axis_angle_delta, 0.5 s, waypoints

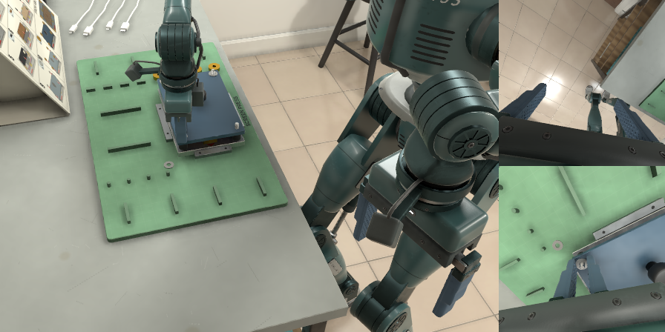R 432 -235 62, 0 0 -100, -55 -84 0, 18. L 488 343 319, 0 0 -100, 0 -100 0, 110. Base. Camera 864 553 842, -44 -57 -70, -81 58 3

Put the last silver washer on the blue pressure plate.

right position: 0.0 0.0 0.2; gripper: 3.0
